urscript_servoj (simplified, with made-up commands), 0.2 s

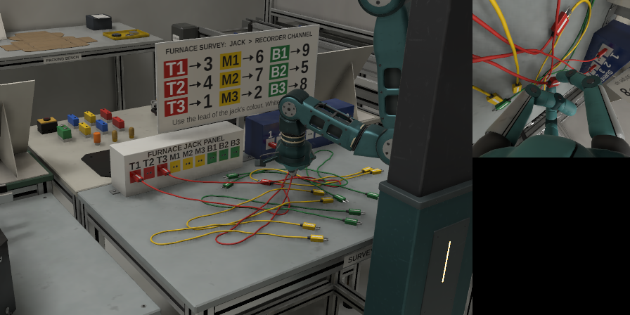R joints -28 -18 126 -4 -107 73, 322 8 63, 48 -50 -72, 49 -52 69, 25, tips 0 30 106, 16 9 151, -13 7 149. Torso joints 783. Base. Camera -836 1017 730, 76 -53 -39, -57 -82 3
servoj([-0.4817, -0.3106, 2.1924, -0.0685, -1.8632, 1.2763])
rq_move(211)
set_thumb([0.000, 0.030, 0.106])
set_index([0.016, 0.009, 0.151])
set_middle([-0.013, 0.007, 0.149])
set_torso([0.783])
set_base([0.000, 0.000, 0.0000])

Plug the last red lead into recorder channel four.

servoj([-0.4134, -0.3084, 2.2078, -0.0661, -1.8736, 1.1643])
rq_move(237)
set_thumb([0.000, 0.029, 0.106])
set_index([0.000, 0.000, 0.142])
set_middle([0.001, -0.001, 0.141])
set_base([0.000, 0.000, -0.0006])
